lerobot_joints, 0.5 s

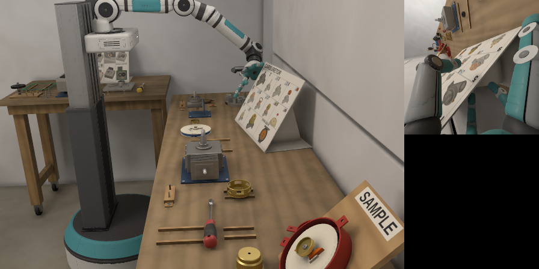R joints -3 83 48 -61 77 8, 729 -175 1003, -8 -86 -50, 87 18 -46, 75, tips 0 -45 146, 113 -37 129, 26 37 146, -27 37 146, -113 -37 129. Torso joints 888. Base. Camera 490 -2037 1446, -1 94 -34, 100 -1 -4
{"j1.pos": -3.4, "j2.pos": 82.7, "j3.pos": 47.6, "j4.pos": -61.5, "j5.pos": 77.2, "j6.pos": 7.7, "grip.pos": 47, "thumb_x.pos": 0.0, "thumb_y.pos": -45.3, "thumb_z.pos": 146.4, "index_x.pos": 112.5, "index_y.pos": -36.7, "index_z.pos": 129.3, "middle_x.pos": 26.3, "middle_y.pos": 36.8, "middle_z.pos": 146.4, "ring_x.pos": -26.9, "ring_y.pos": 37.0, "ring_z.pos": 146.3, "little_x.pos": -112.9, "little_y.pos": -36.7, "little_z.pos": 129.0, "t1.pos": 888.5, "forward.pos": 0.0, "left.pos": 0.0, "turn_left.pos": 0.0}

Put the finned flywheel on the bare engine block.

{"j1.pos": -4.9, "j2.pos": 75.8, "j3.pos": 54.9, "j4.pos": -57.7, "j5.pos": 73.3, "j6.pos": 8.2, "grip.pos": 47, "thumb_x.pos": 0.0, "thumb_y.pos": -45.3, "thumb_z.pos": 146.3, "index_x.pos": 112.7, "index_y.pos": -36.9, "index_z.pos": 129.8, "middle_x.pos": 26.2, "middle_y.pos": 36.2, "middle_z.pos": 146.2, "ring_x.pos": -26.9, "ring_y.pos": 37.2, "ring_z.pos": 146.2, "little_x.pos": -113.0, "little_y.pos": -36.7, "little_z.pos": 128.9, "t1.pos": 888.5, "forward.pos": 0.0, "left.pos": 0.0, "turn_left.pos": 0.0}
